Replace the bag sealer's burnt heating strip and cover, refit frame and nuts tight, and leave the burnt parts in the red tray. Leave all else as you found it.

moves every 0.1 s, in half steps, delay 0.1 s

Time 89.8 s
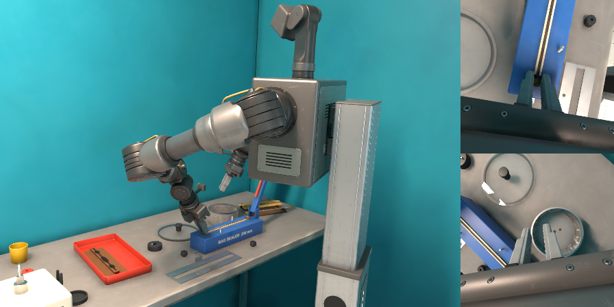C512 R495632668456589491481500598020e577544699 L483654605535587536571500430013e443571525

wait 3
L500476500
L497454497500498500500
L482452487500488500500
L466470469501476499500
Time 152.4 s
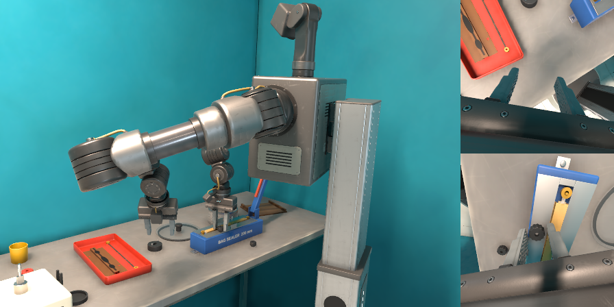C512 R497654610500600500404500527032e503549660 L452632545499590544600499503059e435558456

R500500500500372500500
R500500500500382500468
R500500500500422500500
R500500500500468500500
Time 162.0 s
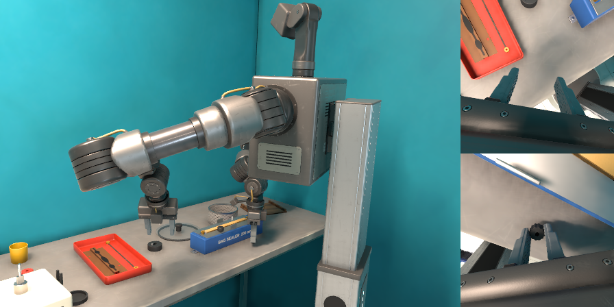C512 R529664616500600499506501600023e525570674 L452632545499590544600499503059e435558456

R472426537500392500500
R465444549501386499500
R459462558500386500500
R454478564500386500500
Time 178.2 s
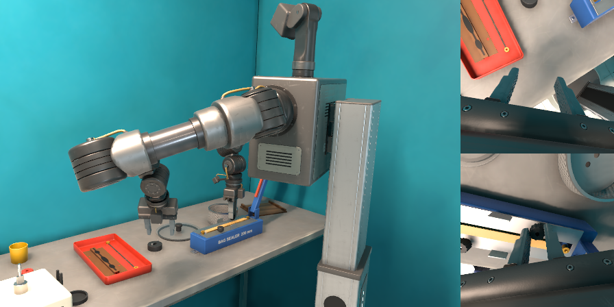C512 R508653642500600500542500591023e536553687 L452632545499590544600499503059e435558456

R500500497500628500500
R500500497500626500500
R500500497500628500500e504510501
R500500497500628500500
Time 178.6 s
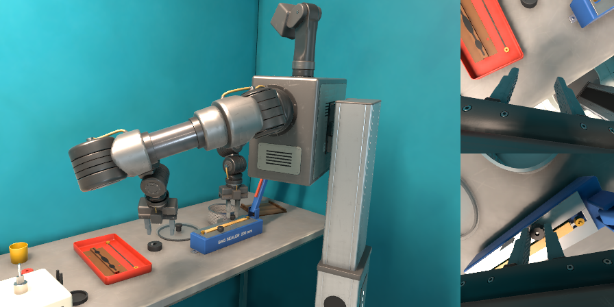C512 R508653642500600501597500525023e537555687 L452632545499590544600499503059e435558456

R500500497500628500500
R499500499499626501500
R499500499499628501500e507506501
R499500499499626501500
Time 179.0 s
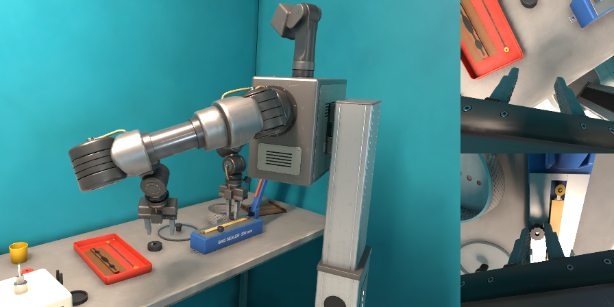C512 R508653642500600501580500440023e538558687 L452632545499590544600499503059e435558456

R499500499500628500500
R499500499500628500500
R499500499500618500510
R499500499500578500509e503504500
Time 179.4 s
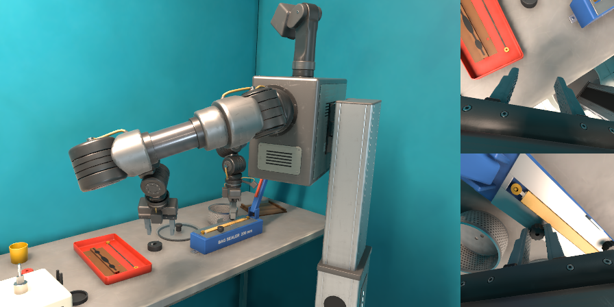C512 R508653641501600500504500400023e539559687 L453632545499590544600499503059e435558456

hold
hold
R501500501500492500500
R501500501500450500500
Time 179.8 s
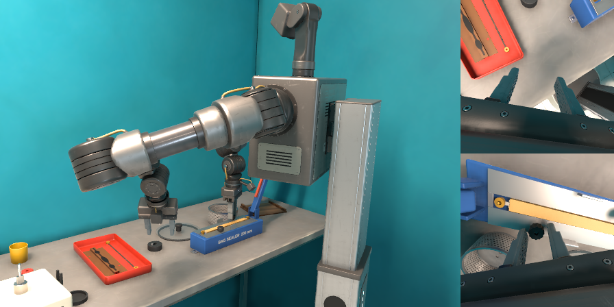C512 R508653641501600500470500405032e540560687 L452632545499590544600499503059e435558456

R501500501500404500500
R501500499500378500500e492488500
R499500499500372500500
R499498499500374500500
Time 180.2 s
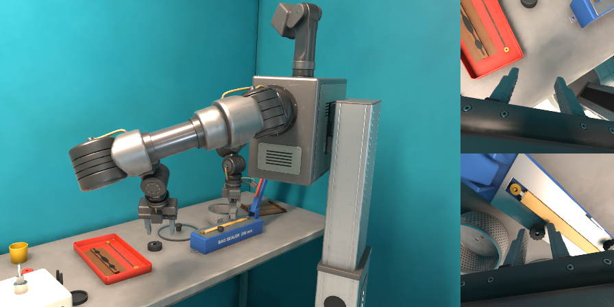C512 R508653641501600500534500406032e538558687 L453632545499590544600499503059e435558456

R500500500500372500500
R501500501500372500500e493486502
R500500500500374500500
R500498500500372500500
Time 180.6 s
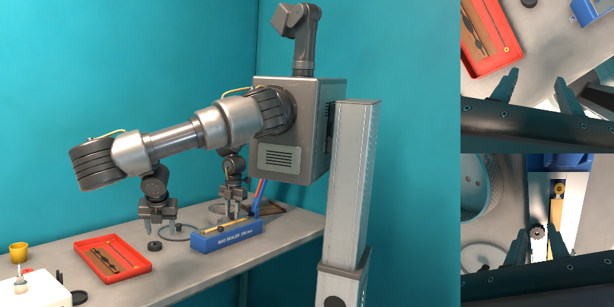C512 R508653641500600501590500457032e538557687 L452632545499590544600499503059e435558456

R501500499500374500500
R500500500500374500500e493484502
R500500500500372500500
R500500500500372500500
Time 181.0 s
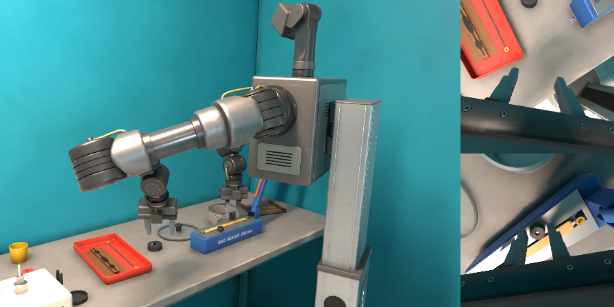C512 R508653641500600500590500544032e536554687 L452632545499590544600499503059e435558456

R500500500500372500500
R500498500500374500500e492484500
R500500500500374500500
R500500500500374500500
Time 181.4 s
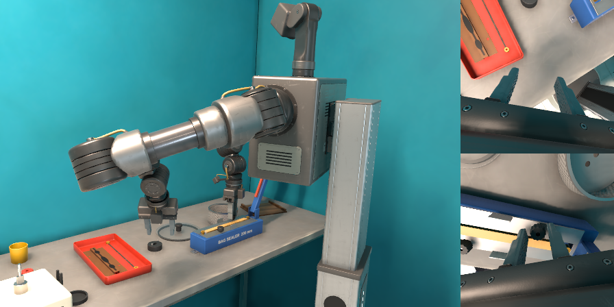C512 R508653641500600500522500598032e535552687 L452632545499590544600499503059e435558456

R500500500499374499500
R500498500499372499500e489484498
R500500500500372500500
R500500500500372500500
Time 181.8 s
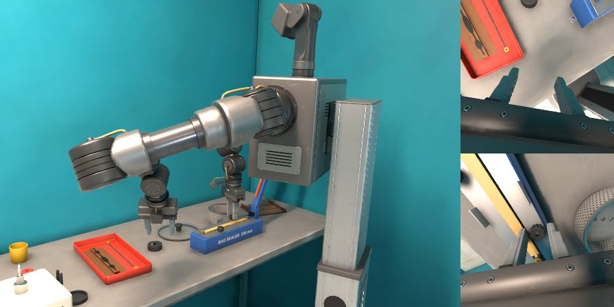C512 R508653641500600499430501572032e532549686 L453632545499590544600499503059e435558456

R501500499500372500500e489484498
R500498500500372500500
R500500500500380500468
R500500500500424500500
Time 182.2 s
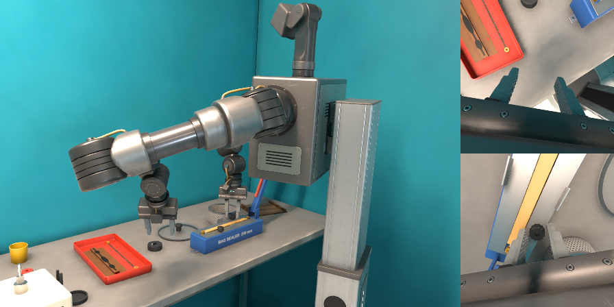C512 R508653641500600500400500500032e530546685 L452632545499590544600499503059e435558456

R501500501500468500500
hold
hold
hold
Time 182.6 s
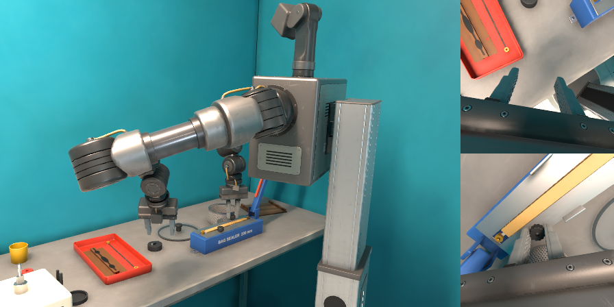C512 R508653641501600500406501466024e529546685 L452632545499590544600499503059e435558456

R499498501500550500500
R499500501500600500500e507506504
R499500501500626500500
R500500500500628500500
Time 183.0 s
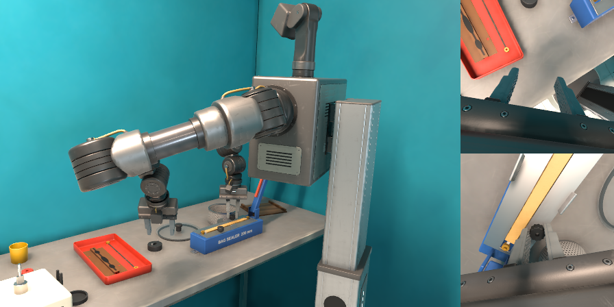C512 R508653641501600500400501509024e530547685 L453632545499590544600499503059e435558456

R500500500500628500500
R500500500500628500500e510510504
R500500500500628500500
R500500500500628500500
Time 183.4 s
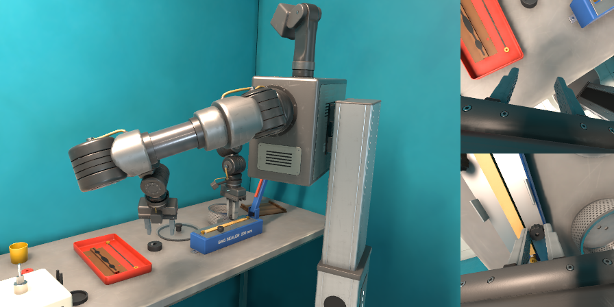C512 R508653641500600499445501584024e533549686 L452632545499590544600499503059e435558456

R500500500500626500500
R501500499500626500500e507510501
R501500499500626500500
R501500499500628500500
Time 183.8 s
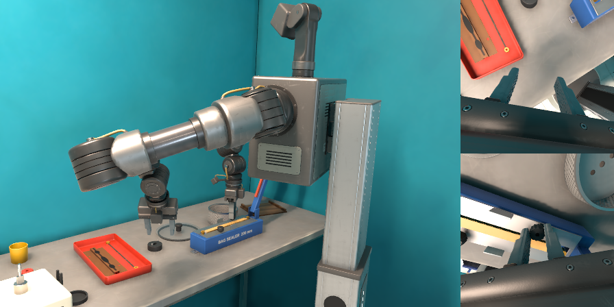C512 R508653642500600499531501595024e535552687 L452632545499590544600499503059e435558456

R501500499500628500500
R501500499500628500500e504510498
R500500497500628500500
R500500497500628500500
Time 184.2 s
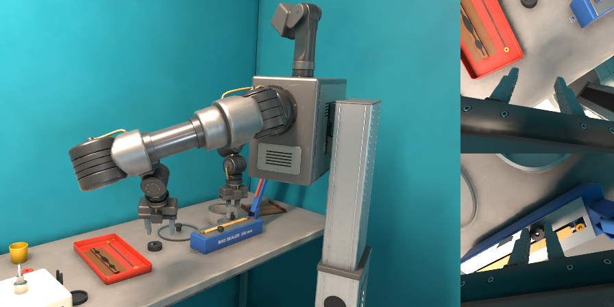C512 R508653642499600500593501536024e537554687 L452632545499590544600499503059e435558456

R500500497500626500500
R500500497500626500500e501508499
R500500497500626500500
R500500497499626499500
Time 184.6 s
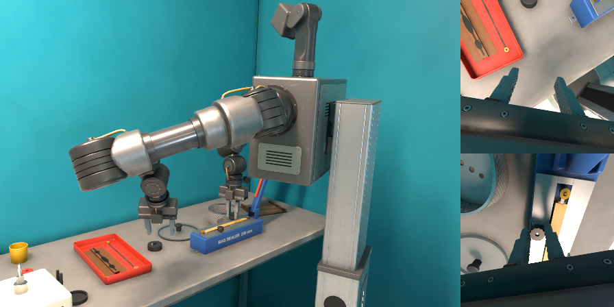C512 R508653642499600501586501450024e538557687 L453632545499590544600499503059e435558456

R498500496499628499500
R497500497500628500500
R499500499500628500500e506510500
R499500499499620501510
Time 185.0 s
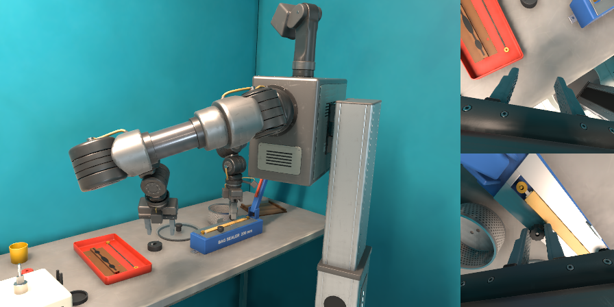C512 R508653642501600501515501401024e539559687 L453632545499590544600499503059e435558456

R499500499500576500508
R499500499500532500500
hold
R500500500499492501500
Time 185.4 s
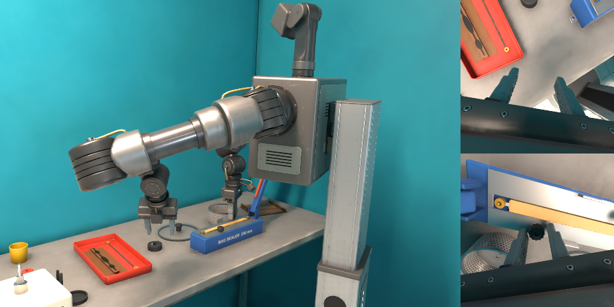C512 R508653641501600500470501405032e540561687 L452632545499590544600499503059e435558456

R500500500499450501500
R500500500500404500500e492488500
R500498500500378500500
R500498500500372500500
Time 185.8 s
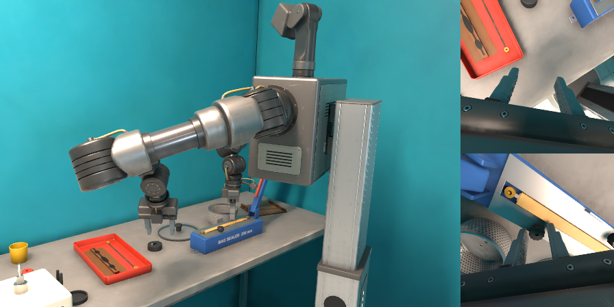C512 R508653641500600500513500401032e540560687 L453632545499590544600499503059e435558456

R500500500500372500500e492486500
R500500500500374500500
R500500500500374500500
R500500500500372500500
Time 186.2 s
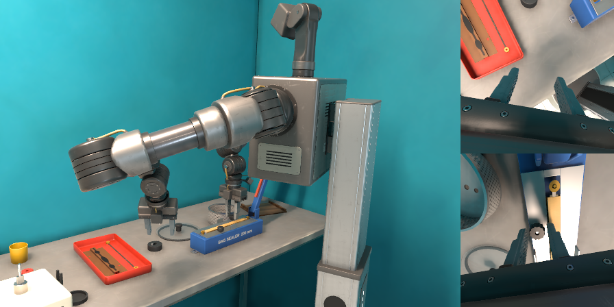C512 R508653641500600500585500448032e538557687 L452632545499590544600499503059e435558456

R500500500500372500500e492486500
R500500500500374500500
R500500500500374500500
R501500499500374500500
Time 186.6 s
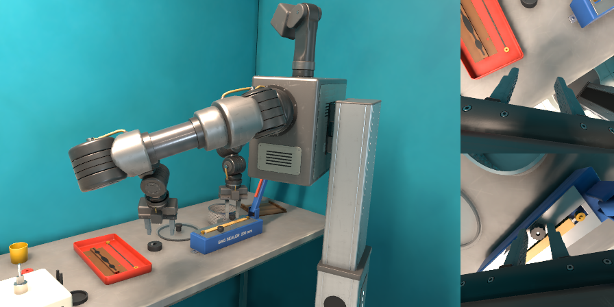C512 R508653641500600500594500533032e536555687 L452632545499590544600499503059e435558456

R500498500500372500500e492486500
R501498501500372500500
R500500500500372500500
R501500499500372500500e492484500
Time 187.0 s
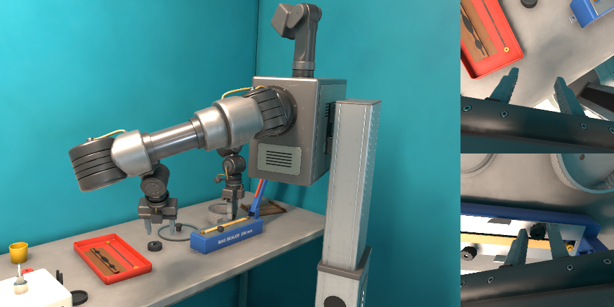C512 R508653641500600500533500595032e535553687 L452632545499590544600499503059e435558456

R500500500499374501500
R500500500499374501500
R501500501500374500500
R500498500500374500500e486484495
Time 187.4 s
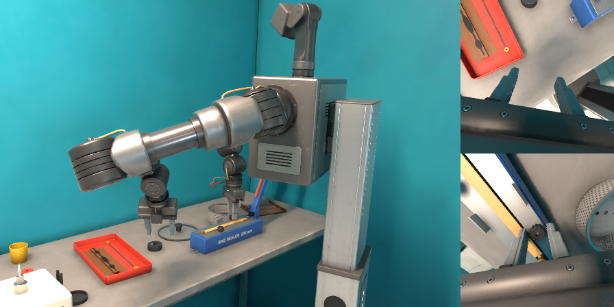C512 R508653641500600499447500585032e534550687 L452632545499590544600499503059e435558456

R500500500500372500500
R500500500500372500500
R500500500500372500500
R500500500500382500468e483482492
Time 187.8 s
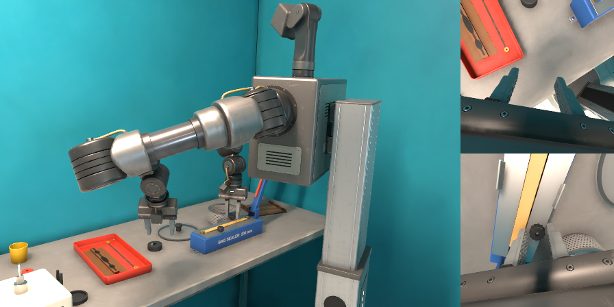C512 R508653641500600500401500512032e531548686 L452632545499590544600499503059e435558456

R500500500500424500500
R500498500500468500500
hold
hold
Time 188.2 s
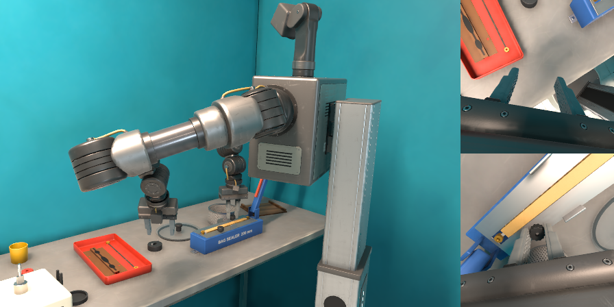C512 R508653641500600500406500467024e529545685 L452632545499590544600499503059e435558456

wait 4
R499496499
hold
hold
R499496499500544500500
R499496499500590500500
